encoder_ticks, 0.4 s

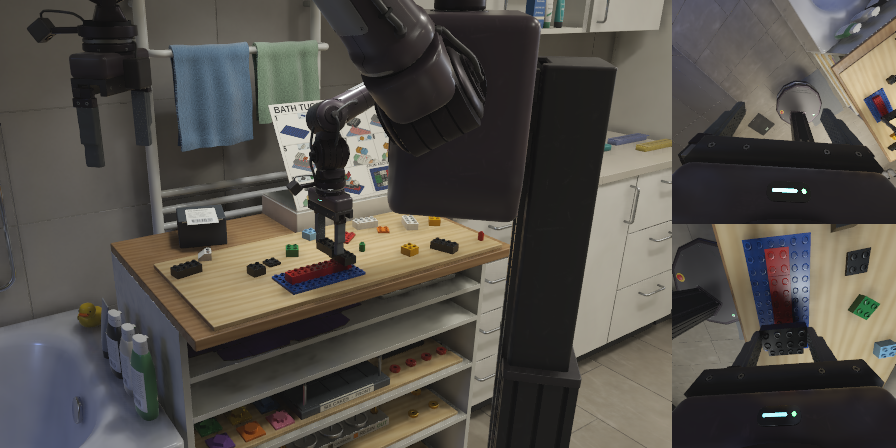R joints 66 84 -95 123 -67 -18 79, 311 -339 87, 0 0 -100, 73 -69 0, 62. L joints 150 32 -134 102 -75 45 146, 471 208 424, 0 0 -100, 0 -100 0, 110. Torso joints 844. Base. Camera 29 937 618, 19 -92 -35, -98 -21 1
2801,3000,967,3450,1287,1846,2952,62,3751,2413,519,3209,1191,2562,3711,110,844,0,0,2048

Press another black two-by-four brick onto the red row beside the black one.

2782,2989,957,3431,1316,1835,2936,53,3751,2413,519,3210,1191,2562,3711,110,844,0,0,2048
